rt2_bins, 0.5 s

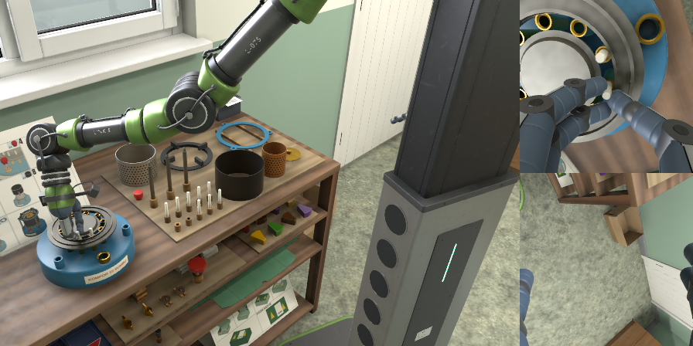R 212 -215 226, 55 3 -84, 84 5 55, 126, tips 0 -75 146, 12 74 147, -12 74 147. L 308 703 129, 7 -9 -99, -97 24 -9, 0, tips 0 9 145, 12 -8 147, -12 -2 144. Base. Camera -645 700 909, 73 -38 -57, -43 -90 3

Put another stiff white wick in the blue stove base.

0 128 128 128 128 128 128 0 128 128 128 128 128 128 128 128 128 130 122 144 128 128 118 228 128 137 129 128 118 129 128 120 129 128 128 128
